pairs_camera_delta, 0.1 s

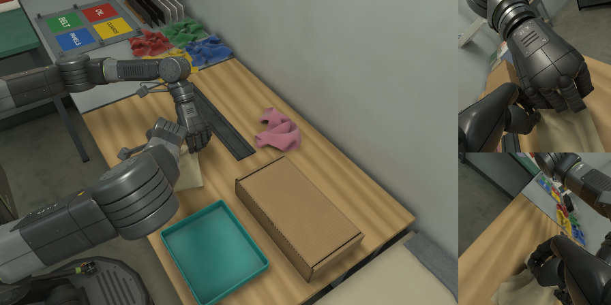R -189 12 990, 4 60 80, -44 -71 55, 0, tips 15 51 119, 23 55 124, 4 57 125, -13 53 122, -28 55 110. L -109 -18 1017, 2 69 73, -44 -65 62, 0, tips 17 -46 121, 21 -60 125, 5 -55 124, -13 -54 122, -27 -56 110. Base. Camera 841, 0 -65 -76

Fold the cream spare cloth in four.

R: position x=-1 y=-8 z=-12 rotation rx=+0.0 ry=-0.7 rz=-0.7 thumb thumb_x=+3 thumb_y=+16 thumb_z=-9 index index_x=-2 index_y=-13 index_z=-6 middle middle_x=+1 middle_y=-7 middle_z=-3 ring ring_x=+0 ring_y=+0 ring_z=+0 little little_x=+0 little_y=+0 little_z=+0 | L: position x=-1 y=-9 z=-10 rotation rx=+0.1 ry=-0.4 rz=-0.4 thumb thumb_x=+2 thumb_y=-21 thumb_z=-11 index index_x=-1 index_y=+18 index_z=-7 middle middle_x=+0 middle_y=+4 middle_z=-2 ring ring_x=+0 ring_y=+0 ring_z=+0 little little_x=+0 little_y=+0 little_z=+0 | base forward=+0 left=+0 turn_left=+0.0
